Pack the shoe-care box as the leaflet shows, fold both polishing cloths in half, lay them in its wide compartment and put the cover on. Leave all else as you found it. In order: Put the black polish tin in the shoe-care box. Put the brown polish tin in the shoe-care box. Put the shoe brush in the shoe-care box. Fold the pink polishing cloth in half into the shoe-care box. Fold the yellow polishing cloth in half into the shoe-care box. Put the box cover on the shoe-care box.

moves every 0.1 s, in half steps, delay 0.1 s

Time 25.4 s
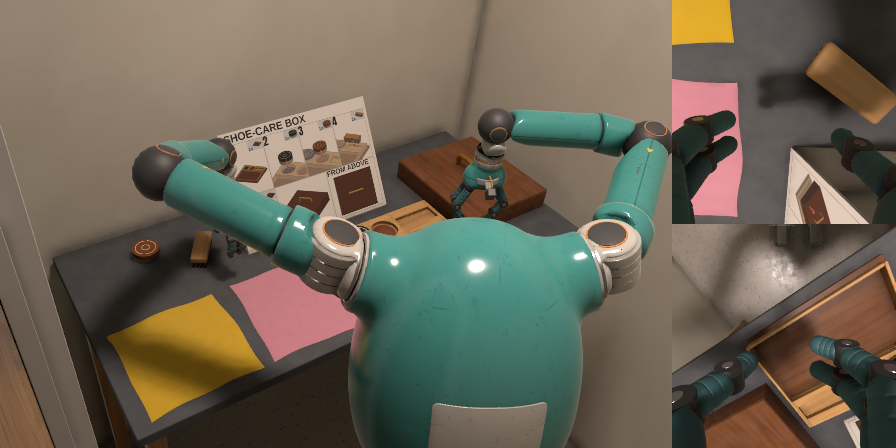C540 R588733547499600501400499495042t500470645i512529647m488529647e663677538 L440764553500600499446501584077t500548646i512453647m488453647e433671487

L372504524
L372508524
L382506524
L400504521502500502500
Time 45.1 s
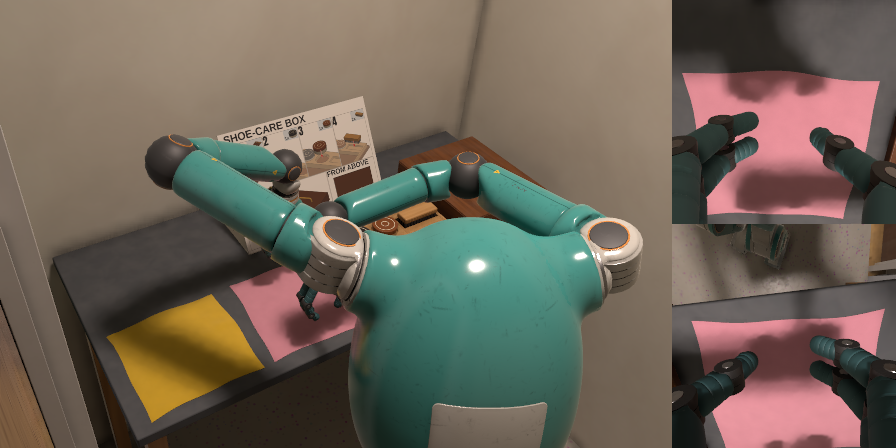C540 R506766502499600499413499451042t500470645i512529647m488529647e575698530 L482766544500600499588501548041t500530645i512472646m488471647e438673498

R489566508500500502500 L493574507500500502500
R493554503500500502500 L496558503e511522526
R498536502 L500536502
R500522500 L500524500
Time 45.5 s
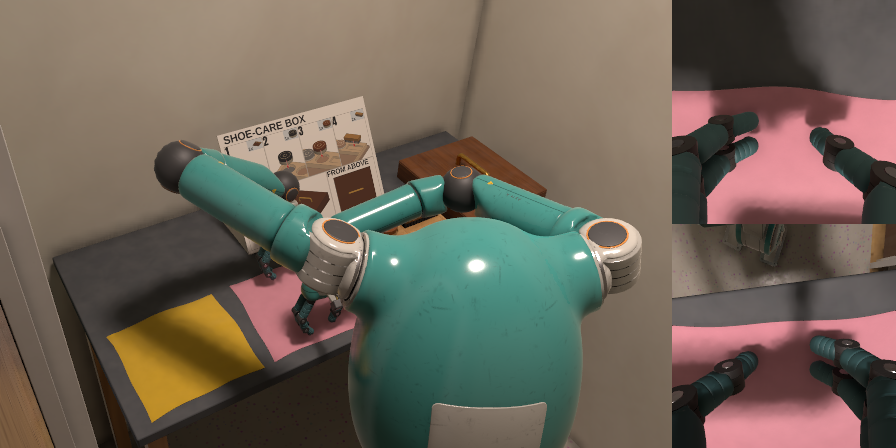C540 R504778504499600499412498452042t500470645i512529647m488529647e574704528 L481780546499600499588502548041t500530645i512472646m488471647e440678503

R502518500 L500518498
R500510500 L500510500
hold
hold
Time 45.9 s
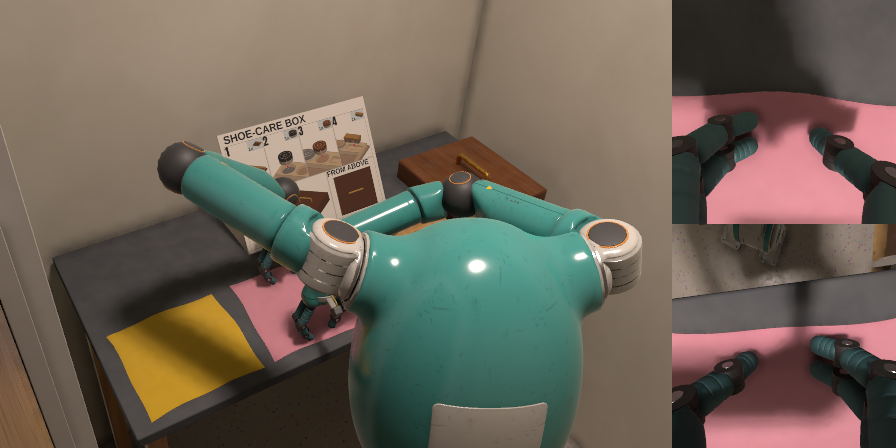C540 R504781504499600499412498452042t500470645i512529647m488529647e574705528 L481782546499600499588501548042t500529645i512471646m488470646e440679504

hold
R500500500
R500504500 L498506500t500501500m500501500
R498510500 L498504500t500501501
R500514500i500501500
R500512502t500501500 Lt500502501i500500501
R500510502 L498506500
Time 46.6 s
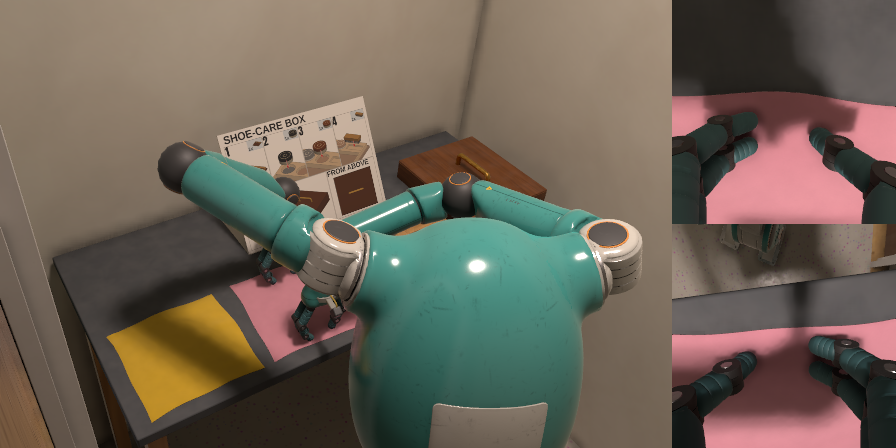C540 R504782504498600499412498452042t500469645i512528646m488528646e574705528 L481782546499600499588501548041t500529645i512471647m488471646e440679504

R500508502m500501500 L498508500
Rt500503500i500499500m500498500 Lt500498500i500502500m500502500
Rt500509498i500494499m500493499 L498506500t500491498i500507499m500507499
Rt500515496i500489498m500489498 Lt500485496i500511498m500511498
Rt500517495i500488497m500487497 Lt500484495i500513497m500512497
Rt500513496i500488497m500487497 Lt500486496i500514497m500511497
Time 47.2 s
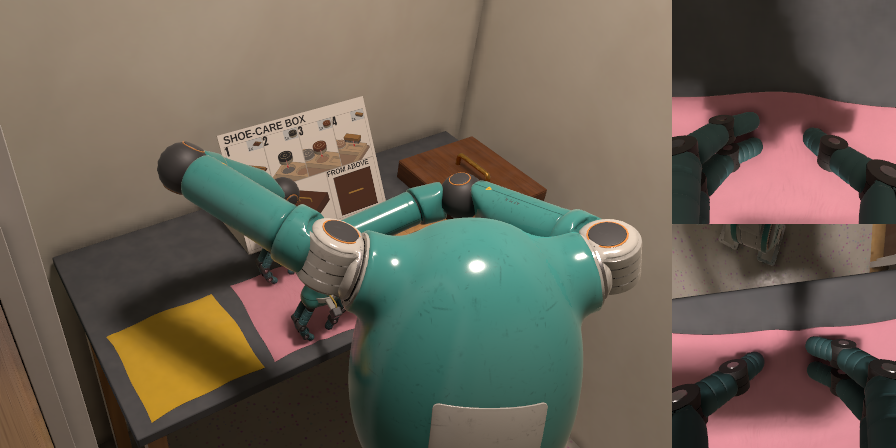C540 R503782503498600499413498452021t500483642i512519644m488523645e574706528 L480783545498600499587502549020t500516642i512476645m488481644e440679504

Rt500507499i500492499m500488498 Lt500508503i500501501m500496502
Rt500500502i500498501m500493500
R500500500500500500500 L500500502500500500500i500495503
Rt500499501i500499501m500495500 Lt500507502m500494501
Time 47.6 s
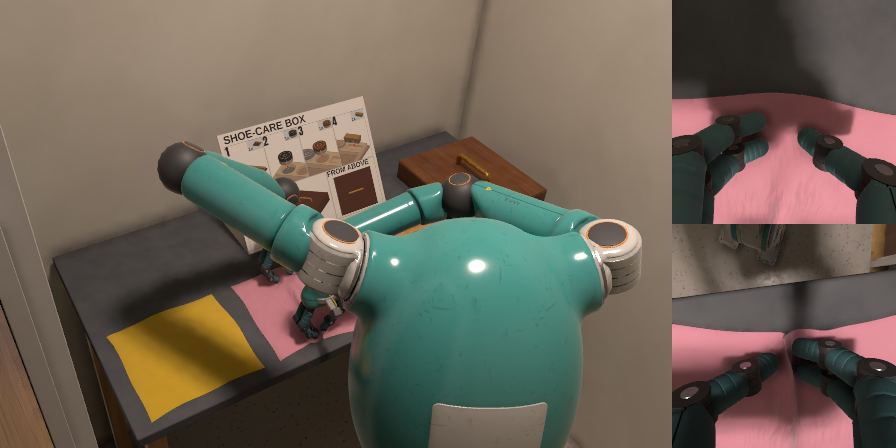C540 R503782503498600499413497452013t500485643i512515644m488516645e574706528 L481782546498600499587502548027t500522644i512477646m488478646e440679504

Rt500501500i500498500 Lt500506502i500496502m500495501
Rt500502500i500497500m500496500 Lt500506502m500495501
Rt500503500 Lt500506502
Rt500489503i500511502m500511502 Lt500507501i500495501
Rt500487503i500514502m500513502 Lt500507501i500495501
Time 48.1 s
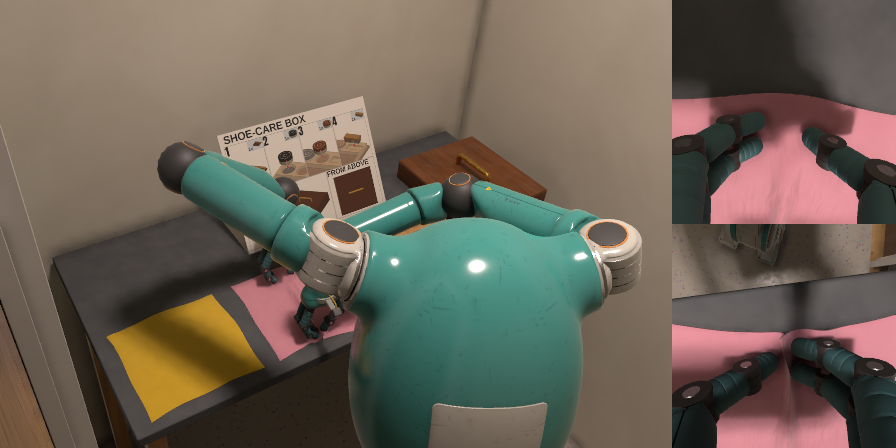C540 R503782503498600499412498452011t500486643i512514645m488513645e574706527 L481782546498600499588502548031t500524645i512477647m488474647e440679504

Ri500516502m500515502 Li500494501
Rt500497502i500507503m500506502 Li500495501m500499500
R500510500t500503500i500498500m500497500 L500508498
R498514500t500510497i500490498m500490498 L500510498m500500501
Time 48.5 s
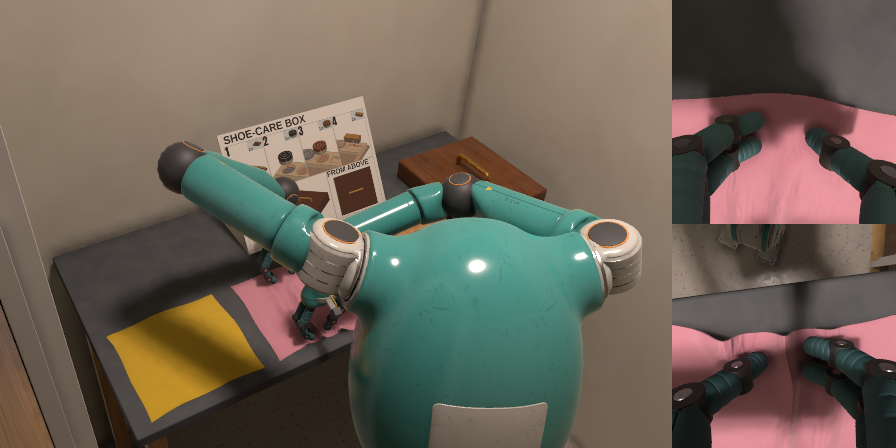C540 R503782503498600499412498452027t500479645i512524646m488522646e574705528 L481782546498600499588502548034t500526645i512476647m488474647e440679504

R500512500t500515494i500486496m500486496 Lt500504502m500501500
R500510502t500515494 Lt500499501i500501500m500502500
Rt500509497i500489497 Lt500495499i500505499m500505499
Ri500493499m500494499 L498508498t500490497i500509498m500508498
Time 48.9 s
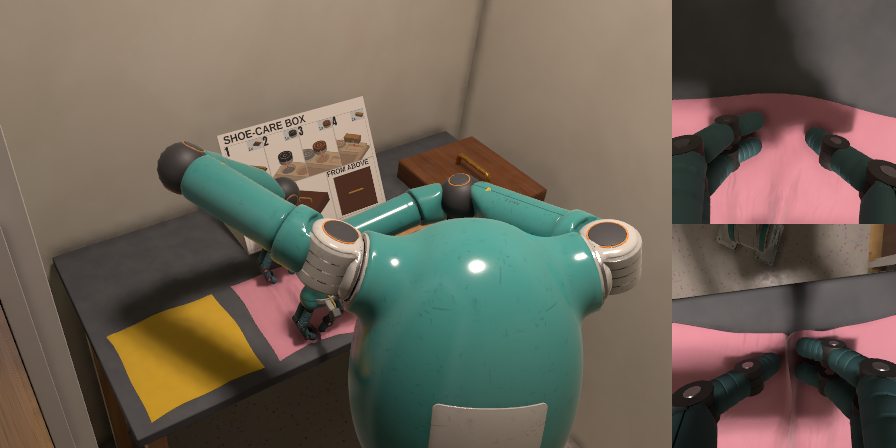C540 R503782503497600499413497452005t500492640i512515644m488512643e574706527 L481782546499600499588502548034t500526645i512476647m488474647e440679504

R503506504t500501501i500495500m500498500 L498506498t500485495i500513496m500513496
Rt500499502i500497501m500499501 L498506498t500485495i500512497m500512497
R503508504t500498502i500499501m500500501 Lt500490497i500510497
Rt500497502m500502502 L502504502t500498501i500505500m500503501
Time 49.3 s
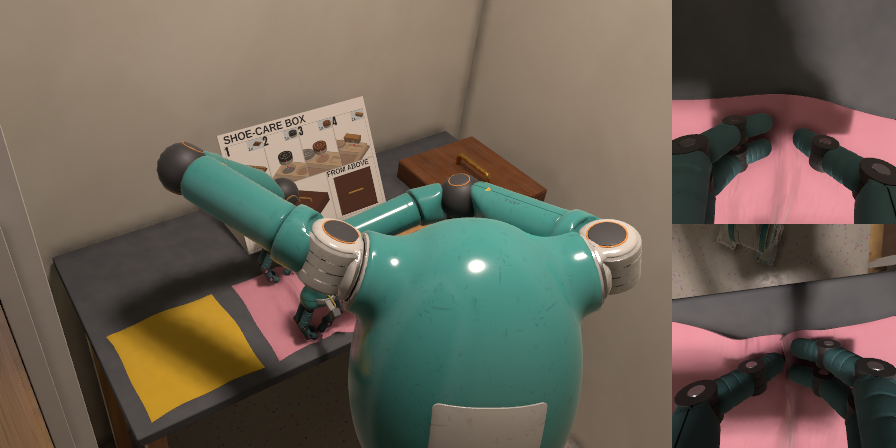C540 R503782503497600499413497452004t500491642i512513644m488510644e574706527 L480783545498600499587502548007t500511641i512486644m488487643e440679504

Rt500496502i500501502 L502506502t500503503i500502501m500499502
Rm500503502 Lt500504503i500499502
Rt500496502i500501502 L500508500t500504503m500498502
Rt500496502 Lt500504502
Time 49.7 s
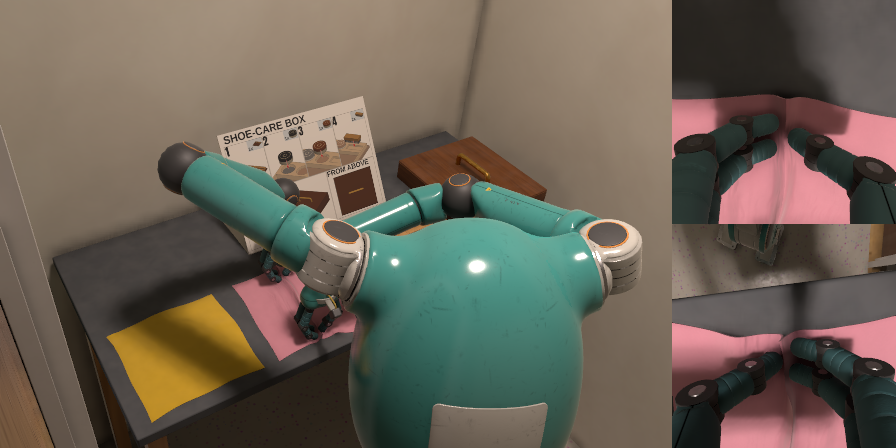C540 R503782503497600499412497452006t500489643i512513645m488511645e574706527 L480783546498600499587502548007t500512643i512488645m488487645e440679504

R503508504t500495502i500502502m500504502 Lt500506502i500497502m500496502
Rt500494502i500503502m500505502 Lt500508503i500494502m500494502
Rt500493502 L500508500t500510503i500492502m500493502
Rm500506502 Lt500510503i500491502m500492502
Rt500492503i500504502m500507502 L498506500t500511503i500491502m500491502
Rt500492503m500507502 Lt500512504i500490503m500491503
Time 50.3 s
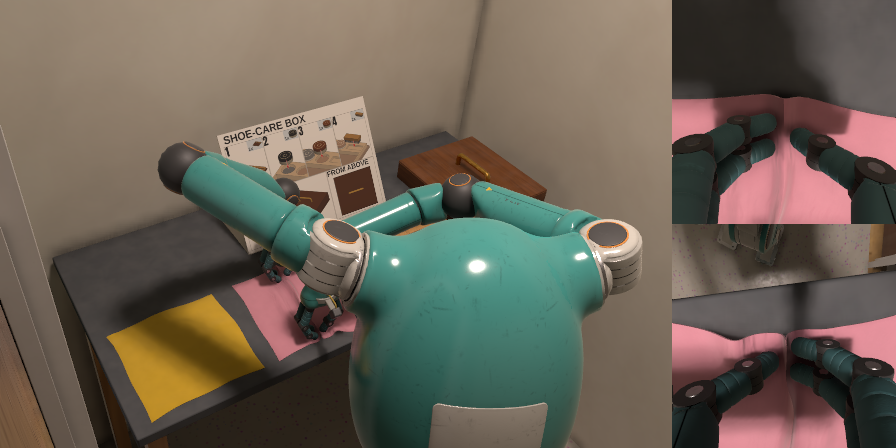C540 R503782503497600499412497452009t500487644i512514645m488513645e574706527 L481783546498600499588502548015t500515643i512484645m488484645e440679504

R503508504t500491503i500505502m500508502 L498508500t500513504i500491503m500491503
Rt500495502i500503502m500504502 Lt500506503i500495502m500495502
Ri500502502 Lt500500501i500501500m500501500
Rt500500501i500500501m500500501 L498508498t500495499i500504499m500504499
R500508502t500504499i500497499m500497499 Lt500495499i500505499m500505499
Rt500508497i500494498m500494498 Lt500493498i500506499m500506499
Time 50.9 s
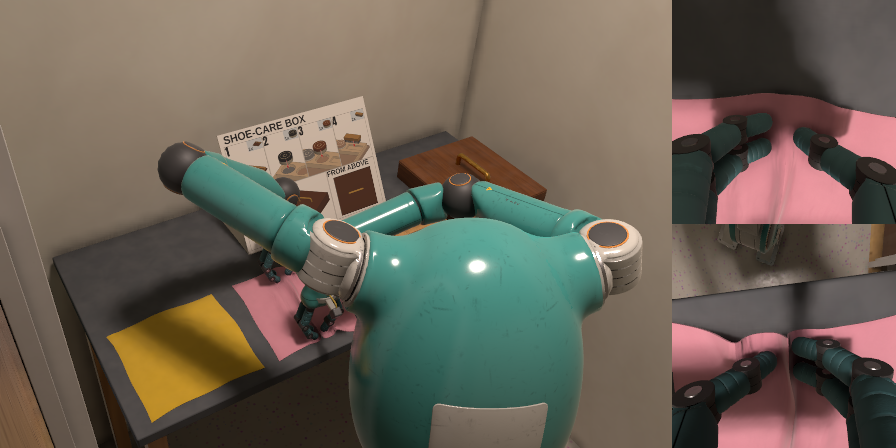C540 R503782503497600499412497452012t500486645i512514646m488514646e574706528 L481782546499600499588501548015t500516644i512484645m488483646e440679504

Rt500511496i500491497m500491497 Lt500488495i500509497m500509497
Rt500510496i500490497m500491497 Lt500488495i500509497m500508497
Rt500508497i500490497m500492498 Lt500490496i500508498m500507498
Rt500509496i500490497m500492497 L500506500t500494498m500506499
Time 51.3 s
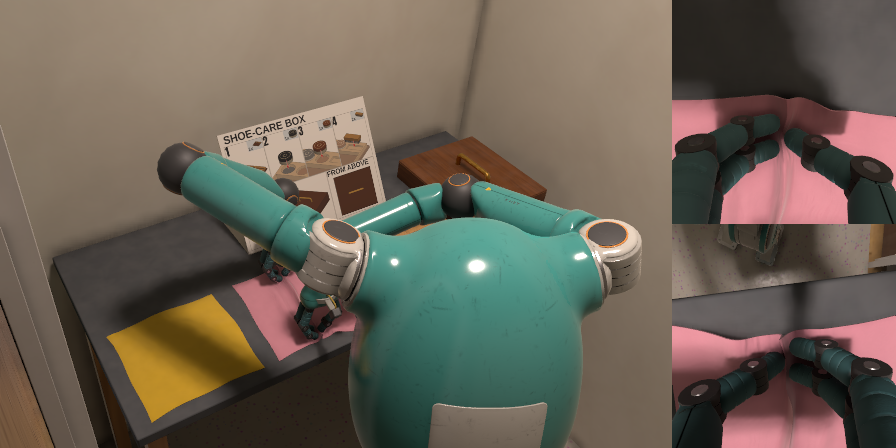C540 R503782503497600499413497452002t500492643i512511645m488511645e574706527 L480783546498600499587502548000t500506641i512491643m488490643e440679504

R503508504i500493498 Lt500496499m500505499
Rt500507497i500494498m500492497 L502508502t500497500i500502500m500504500
Rt500505498i500495499m500494498 Lt500499501i500501501m500502501
Rt500504499i500496499m500495499 Lt500502501i500499501m500500501
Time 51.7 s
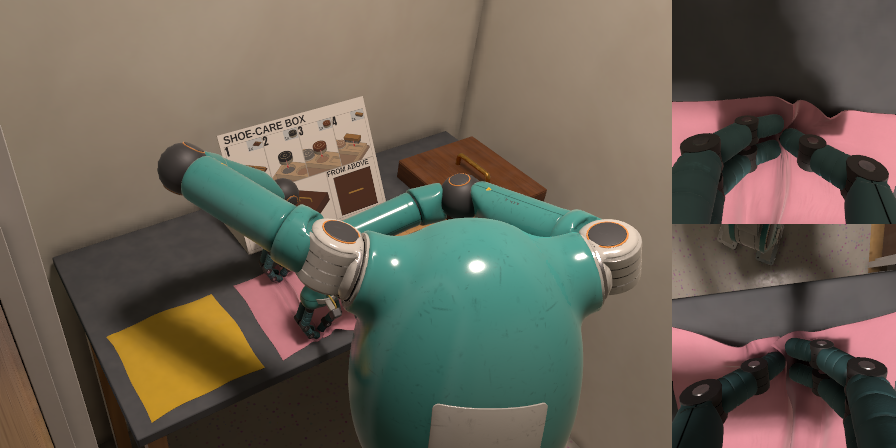C540 R503782503497600499413497452000t500492643i512509645m488511645e574706527 L480783546498600499587502548000t500506642i512491644m488490644e440679504

R503510504i500497499 Lt500503502i500499501m500500501
Rt500506498i500495499m500494499 Lt500501501i500500501m500501501
Rt500509496i500493498m500491498 L500508500t500498500i500502500m500503500
Rm500491497 Lt500495498i500504499m500505499
R503508506t500510495i500492497m500490497 Lt500492497i500507498m500508498
Rt500511495 Lt500491496
L500506502
Li500507498m500509498
Ri500491497 Lt500491496m500509497
Rm500489496
Li500507497
hold
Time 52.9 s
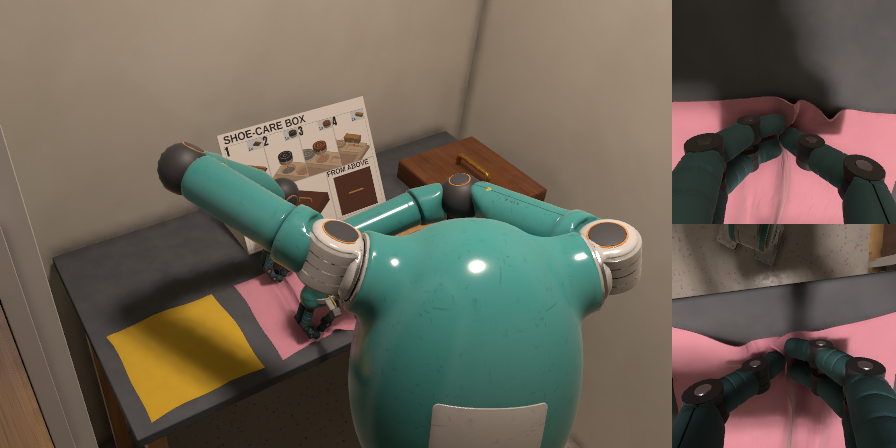C540 R503782503497600499413497451000t500493643i512509645m488510645e574706527 L480783546498600499587502548000t500506643i512493644m488492645e440679504

R503504504 L502502500
R503482506 L502478500m500509497
R501452504502502498500 L500450500500502498500i500508497
R498424500t500510495 L500422500t500491496
R498412498500502498500i500491496 L502410498
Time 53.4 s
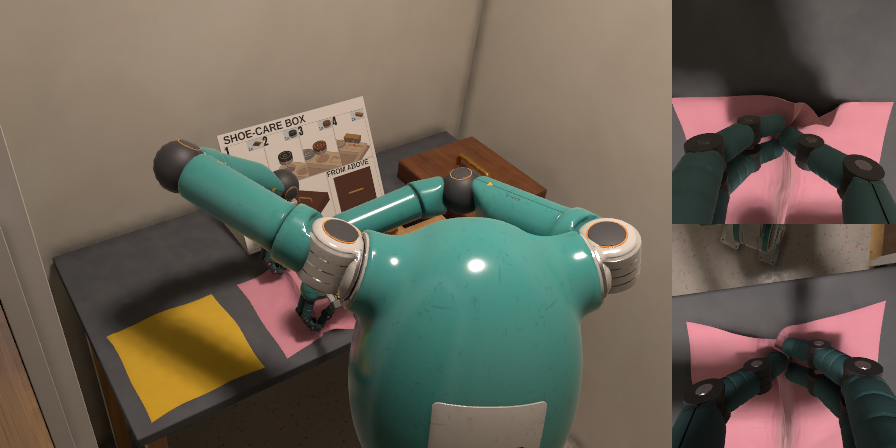C540 R503772504498600500412498452000t500494643i512507645m488507645e574701529 L480773546499600499588501548000t500505643i512493645m488493645e438675499

R500408502 L502406498500502498500m500508497
R503410506500500498500 L504410501t500490495
R517418513502498498500m500491497e513450514 L514418510500498500500e504468487
R533430524502492498500e529454523 L519428515500492500500
